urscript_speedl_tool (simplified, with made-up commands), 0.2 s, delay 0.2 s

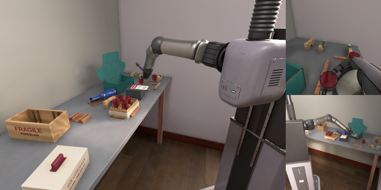R -12 387 1251, -55 75 37, 56 0 83, 23, tips 13 14 104, 13 63 105, 5 36 62, -8 34 55. Base. Camera 468, 0 39 92, 100 0 0

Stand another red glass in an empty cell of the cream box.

speedl(in_tool([0.027, -0.002, -0.030, 0.00, 0.00, 0.00]), a=5)
rq_move(231)
set_thumb([0.001, 0.008, -0.002])
set_index([0.002, -0.006, -0.002])
set_middle([0.000, 0.000, -0.009])
set_ring([0.000, 0.000, -0.008])
set_base([0.000, 0.000, 0.00])
